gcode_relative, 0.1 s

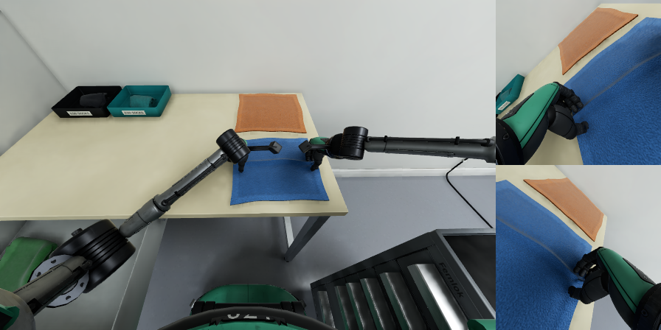R 535 -221 817, 2 0 -100, 100 4 2, 28, tips 15 22 125, 21 66 125, 4 66 125, -12 64 122, -28 67 109. L 529 24 818, 3 1 -100, -100 -4 -3, 27, tips 14 -22 125, 21 -65 126, 4 -63 126, -12 -67 121, -28 -69 109. Base. Head 0 44. Camera 131 0 1296, 63 0 -77, 0 -100 0

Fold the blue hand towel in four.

T1 G91 G1 X0.0 Y0.0 Z0.0 A0.0 B0.0 C0.0 S18.6
T1 M100 (thumb) 0.0 2.2 0.1
T1 M100 (index) 0.0 -1.4 0.0
T1 M100 (middle) 0.0 -1.3 0.0
T1 M100 (ring) 0.0 -1.8 0.0
T1 M100 (little) 0.0 -1.5 0.0
T2 G91 G1 X0.0 Y0.0 Z0.0 A0.0 B0.0 C0.0 S16.6
T2 M100 (thumb) 0.9 -0.9 0.0
T2 M100 (index) 0.0 1.6 0.0
T2 M100 (middle) 0.0 1.7 0.0
T2 M100 (ring) 0.0 1.1 0.0
T2 M100 (little) 0.0 1.7 0.0
